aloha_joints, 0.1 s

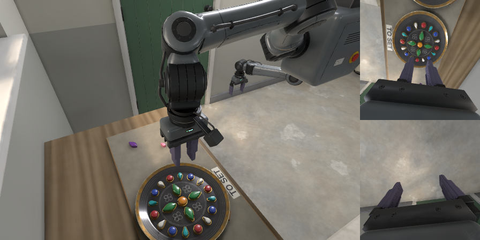R joints 21 -7 -17 65 1 -87 18, 528 -82 577, 0 0 -100, 0 100 0, 94. L joints 48 147 -91 72 -75 41 20, -176 757 1013, 0 0 -100, 1 100 0, 32. Torso joints 294. Base. Camera -474 922 1410, 68 -36 -64, -47 -88 -1
[0.834, 2.564, -1.592, 1.262, -1.306, 0.713, 0.347, 0.34, 0.366, -0.122, -0.305, 1.138, 0.017, -1.523, 0.310, 1.00, 0.294, 0.000, 0.000, 0.000]

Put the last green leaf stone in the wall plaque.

[0.741, 2.558, -1.586, 1.164, -1.364, 0.820, 0.247, 0.34, 0.366, -0.122, -0.305, 1.137, 0.017, -1.522, 0.311, 1.00, 0.294, 0.000, 0.000, 0.000]
